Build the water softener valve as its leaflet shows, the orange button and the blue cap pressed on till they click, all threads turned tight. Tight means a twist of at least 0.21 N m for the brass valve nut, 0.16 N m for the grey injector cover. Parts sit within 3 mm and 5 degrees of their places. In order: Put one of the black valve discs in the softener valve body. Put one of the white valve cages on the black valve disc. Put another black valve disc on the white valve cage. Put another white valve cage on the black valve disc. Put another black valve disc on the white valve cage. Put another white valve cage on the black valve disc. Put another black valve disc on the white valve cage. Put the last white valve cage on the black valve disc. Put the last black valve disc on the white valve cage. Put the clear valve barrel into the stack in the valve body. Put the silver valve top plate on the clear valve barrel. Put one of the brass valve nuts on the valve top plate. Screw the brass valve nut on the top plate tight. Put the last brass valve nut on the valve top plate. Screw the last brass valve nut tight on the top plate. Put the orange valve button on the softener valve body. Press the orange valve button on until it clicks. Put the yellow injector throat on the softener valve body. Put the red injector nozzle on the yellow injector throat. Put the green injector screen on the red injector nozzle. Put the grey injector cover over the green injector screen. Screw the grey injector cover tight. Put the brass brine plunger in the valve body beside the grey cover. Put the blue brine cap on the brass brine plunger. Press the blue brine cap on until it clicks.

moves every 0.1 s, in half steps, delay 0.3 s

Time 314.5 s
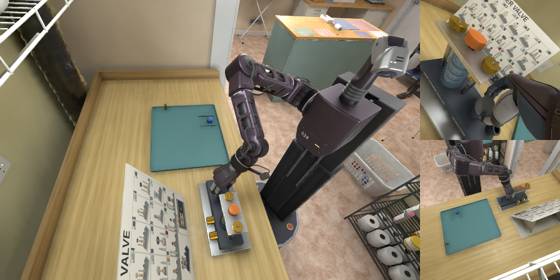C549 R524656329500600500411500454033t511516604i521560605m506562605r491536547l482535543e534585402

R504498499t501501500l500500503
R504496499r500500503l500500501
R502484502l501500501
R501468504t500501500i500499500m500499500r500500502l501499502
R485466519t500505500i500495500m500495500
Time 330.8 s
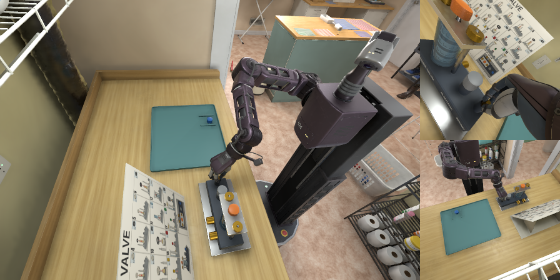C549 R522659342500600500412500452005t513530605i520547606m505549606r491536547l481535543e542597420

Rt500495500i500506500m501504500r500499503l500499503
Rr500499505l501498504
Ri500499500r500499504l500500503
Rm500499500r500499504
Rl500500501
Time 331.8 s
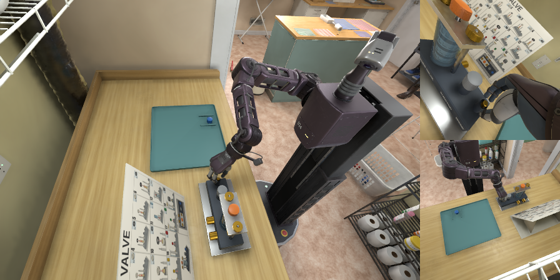C549 R521658343499600500412500452022t513522605i520557606m505557606r492534555l482534549e542596421

R494508603500506500500e494494595
R494510615500506498500e500496606
R496510617500506498500e509496608
R496512617500508500500
R496510615502510500500
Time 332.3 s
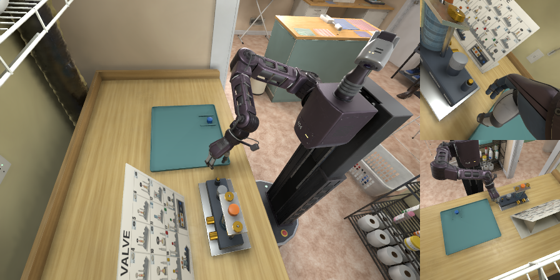C549 R520658363500600500411499455041t513513605i520566606m505566606r492534555l482534549e541594440

R498510615502510500500
R496510615502512500500e539510604
R496510617502514500500e546512601
R494508615502514500500e553514596
R492508614500514500500e561518592
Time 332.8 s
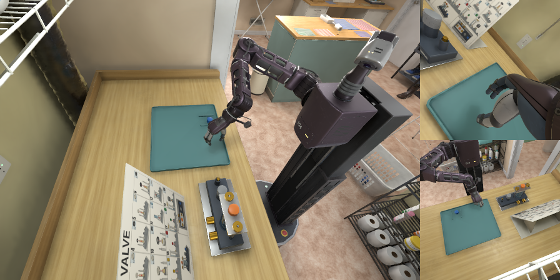C549 R519661394500600500407500463041t513512605i520566606m505566606r492534555l482534549e548597468

R490508614500516500500e568520589
R486508615502518500500
R487506598502516500500
R490506571502512500500
R492504542
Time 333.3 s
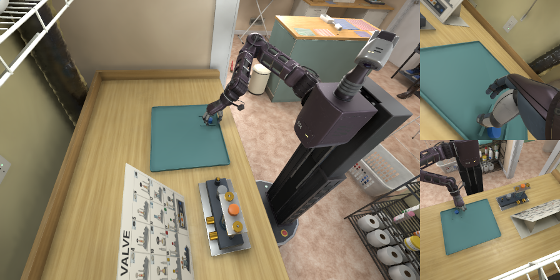C549 R516663425500600499403500476041t513512605i520566606m505566606r492534555l482534549e565602491

R497502517
R500500502500502500500
hold
hold
R500522498
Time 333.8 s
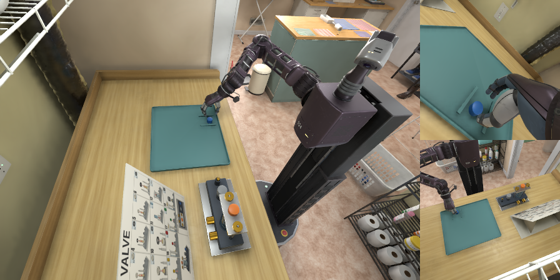C549 R515664436500600500402500482041t513512605i520566606m505566606r492534555l482534549e571605497

R500544498t500502500i499499500m500499500l501499501
R502550498t500507499i499497499m500496499r500500499l501499500
R502538498t500502500i500499500m500499500r500501500l501499501
R502522498t500507499i500497500m500497499r500500499l500500499
Rt500499500i500499500m500501500r500500501l500500501
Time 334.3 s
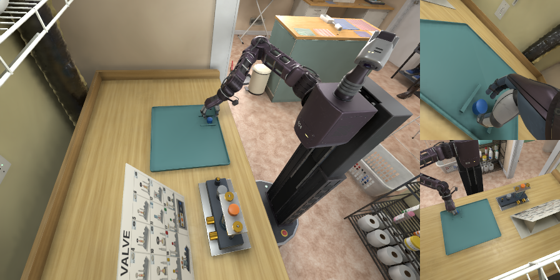C549 R515671436500600500402500482038t513514605i520565605m505565606r492534555l482533550e570608497

hold
Rt500503500i500495500m500496500
Ri500490500m500490500
Ri500496500m500495500
Rt500504500i500495500m500495500
Ri500499500m500500499r500500499l500500499
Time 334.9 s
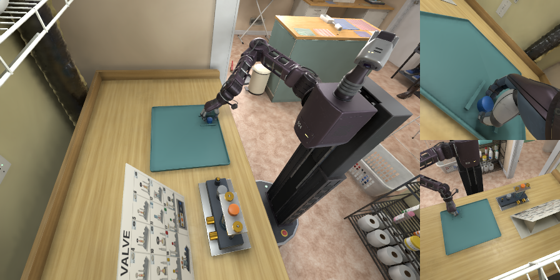C549 R515674435500600500402500482031t513518604i520561605m505562605r492534556l482533550e569609496

Rt501508498i500496499m500496498r500500498l500500498
Rt501514496i499494498m500494497r500500497
Rt501514496i499493498l501500498
Rt501514496i499492498m499493498r500500498l501501498
Rr500500498
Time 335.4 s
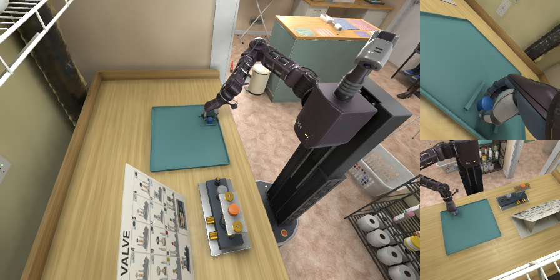C549 R515674435500600500402500482023t513521604i520557605m505557605r492534555l482533549e569609496

Rr500500498l500500498
Rr500500498l500500498
hold
Rr500500498l500500498
hold
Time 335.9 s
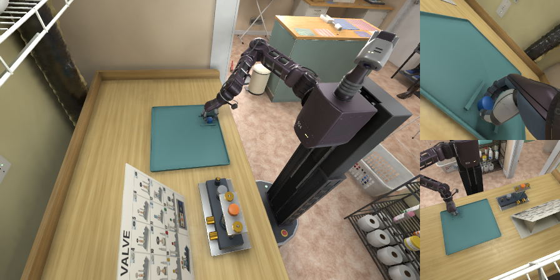C549 R515674435500600500402500482022t513522604i520556605m505557605r492534551l482533545e569609496

hold
R500500498r500501498l500501499
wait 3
R502478491500498500500
R502458481500494500500m501493498r500501499l500501499
R506452456500490500500
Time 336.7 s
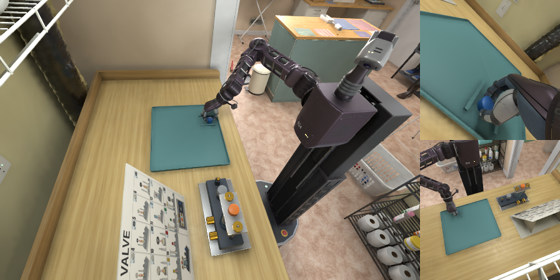C549 R514674435500600500402500482022t513522604i520556605m505557605r492534548l482534544e569609496

R507458429500488500500
R508466407502486500500e449466449
R508472396500484500500e445466435
R509476390500484500500e443470428
R511480390500484500500e446476423
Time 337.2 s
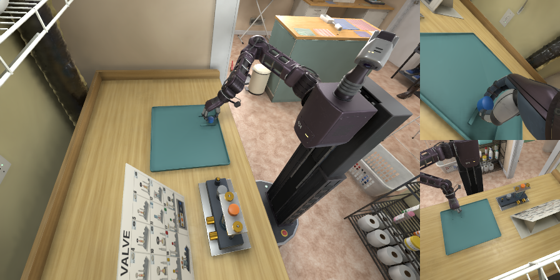C549 R515664423500600500404500474022t513522604i520556605m506557605r492535547l482535543e563603490

R511482390500486500500e449480416
R509484392498488500500e456482413
R509484392498488500500e464480409
R511482392500490500500e469482404
R511480390500492502500
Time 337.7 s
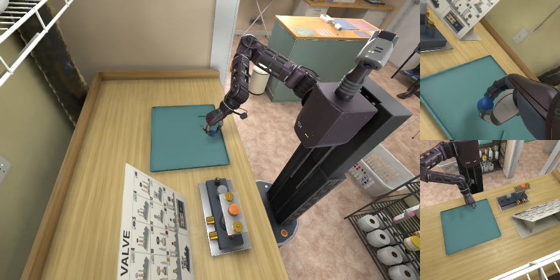C549 R517659394500600500408500461022t513522604i520556605m506557605r492535547l482535543e549596468

R509482390498492502500
R509482390498494500500
R509482392500494500500e493492402
R511486392e500492398
R512492396498496502500
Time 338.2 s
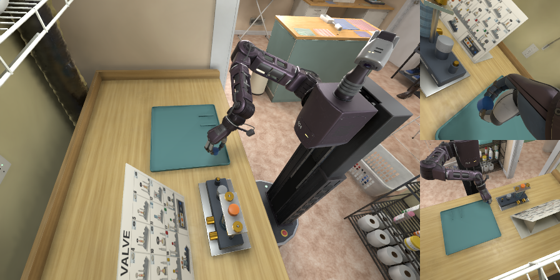C549 R519655366500600500411500454022t513522604i520556605m506557605r492535547l482535543e542593443

R512498416
R509502443498498500500
R505504473
R502502491
hold
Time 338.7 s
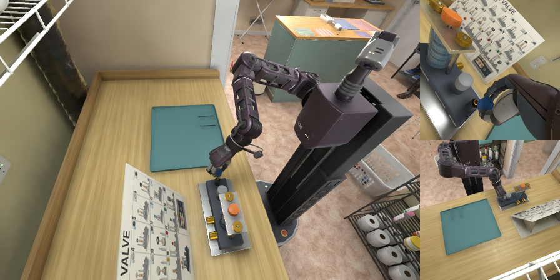C549 R521653343500600500412500452022t513522604i520556605m506557605r492535547l482535543e542594422

R502500502
hold
hold
hold
hold
hold
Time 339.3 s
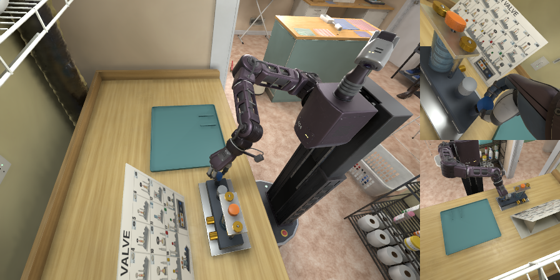C549 R521654342500600499413500451022t513522604i520556605m506557605r492535547l482535543e542595421

R504498501
hold
hold
R502500500
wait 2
R502502500
R504506499
R504508499
R502510498
R502510498
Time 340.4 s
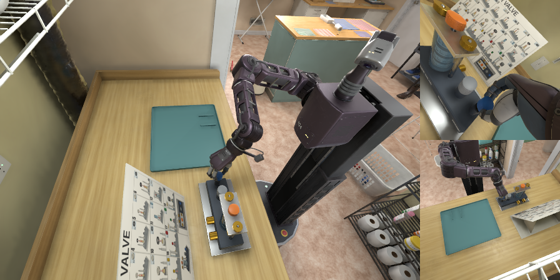C549 R521654342500600499413500451022t513522604i520556605m506557605r492535547l482535543e542595421

R502510500
R504510499
R502510500
R502508500
R502508500
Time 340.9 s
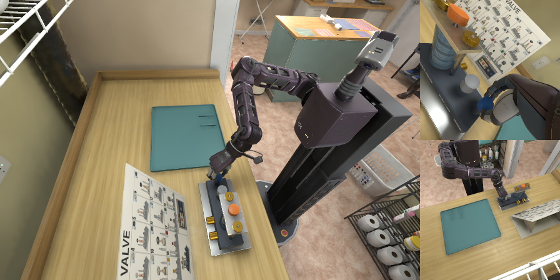C549 R521657342500600499413500451022t513522604i520556605m506557605r492535547l482535543e542597421

R502508500
R502508500
hold
hold
R502500500
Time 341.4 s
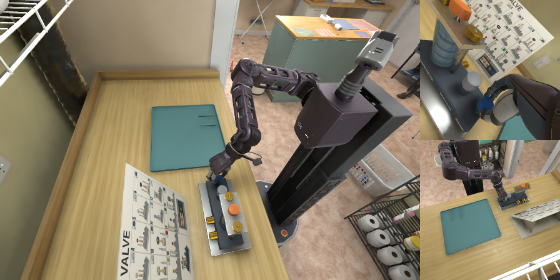C549 R521659342500600499413500451022t513522604i520556605m506557605r492535547l482535543e542598420

Rt502514497m499493498r499501500
Rt501507499i499496499m499496499r500501500
Rt499500500i500499500m501500500r500499500
Rt500498500i500502500m501502500r500499500
Rt500496500i500504500m501505500
Rt500492500i500510500m500509500r500500502l500500501
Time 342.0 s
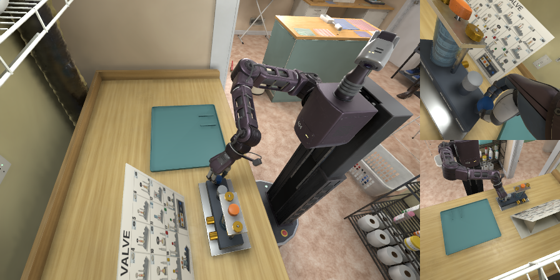C549 R521659342500600499413500451023t513521604i520556605m505557605r492536547l482535543e542598420

Rm499508500r500499505l501497503
Rt500496500i500506500m499505500l500499503
Rl500498505
Rr500500502
Rr500500502l501499503
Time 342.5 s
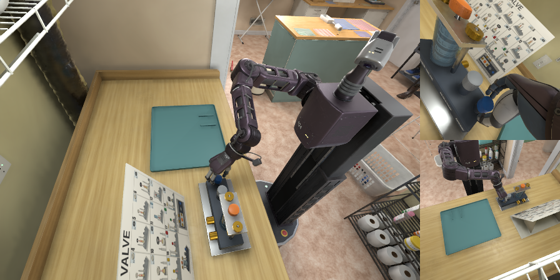C549 R521660342500600499413500451041t513513604i520566605m506566605r492534551l482533545e542598420

R502498500
R502496500r500500502l501500501
R502486498r500500502l500500501
R500468498e506476499
R488466492
R470480483
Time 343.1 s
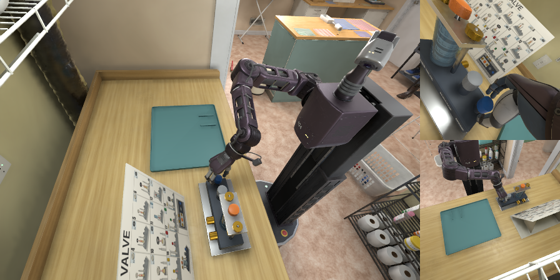C549 R521659342500600499413500451041t513513604i520566605m505566605r492534554l482533549e542598420

R465500478
R475516485
R488524492
R495528497
R500530498
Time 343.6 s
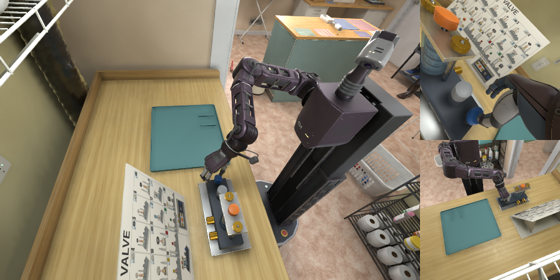C549 R515655339500600500413500451041t513513604i520566605m505566605r492534555l482532550e542597417

R498530498502500502500
hold
hold
hold
R498504500t500502501
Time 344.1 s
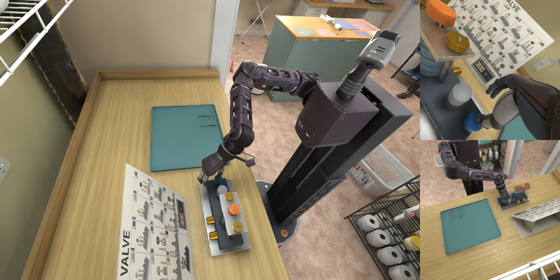C549 R514656339501600500413500451042t513512604i520566605m505566605r492534555l482532550e542599416

R500478502t499495502i500507500m500507500
R516450509t499490501i500509500m500509500e507458517
R539430521
R563428530m500504500
R574434536
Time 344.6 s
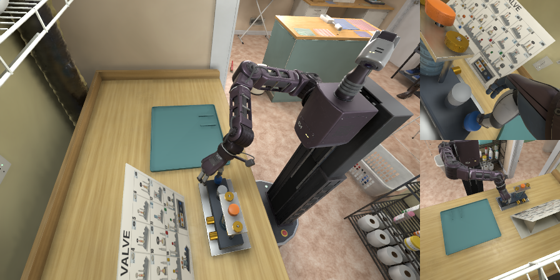C549 R514654339501600500413501451047t512510605i520570605m505569605r492534555l482532550e543595418

R576454534
R571476531e513462526
R562494527e516462517
R549506523e516464511
R529506515e511478506
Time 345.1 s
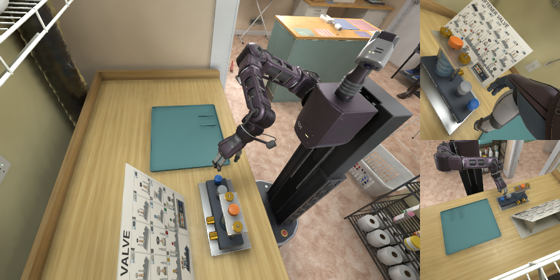C549 R530639347499600500413499451060t512503605i520575605m505575605r492534555l482532550e546583427

Re504492501
hold
hold
hold
R504500497
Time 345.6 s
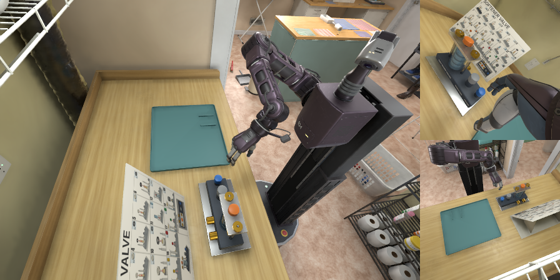C549 R539639351499600500413499451060t512503605i520575605m505575605r492534555l482532550e548578428

hold
R503500495
hold
hold
hold
hold
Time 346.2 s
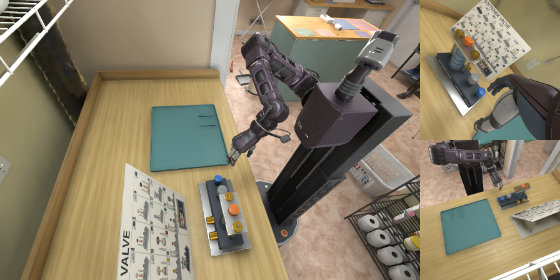C549 R539639351500600500413500451060t512503605i520575605m505575605r492534555l482532550e548578428

hold
hold
hold
hold
hold
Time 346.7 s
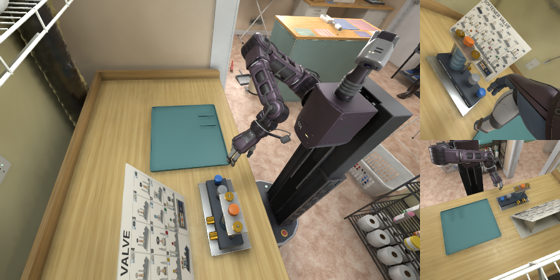C549 R539639351500600500413500451060t512503605i520575605m505575605r492534555l482532550e548578428

hold
hold
hold
hold
hold
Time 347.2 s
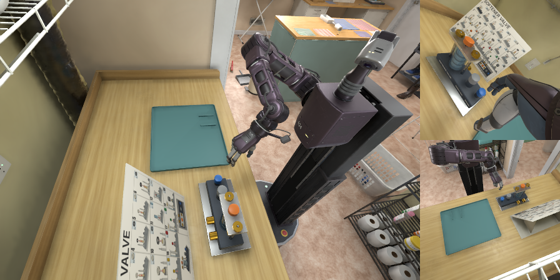C549 R539639351500600500413500451060t512503605i520575605m505575605r492534555l482532550e548578428

done
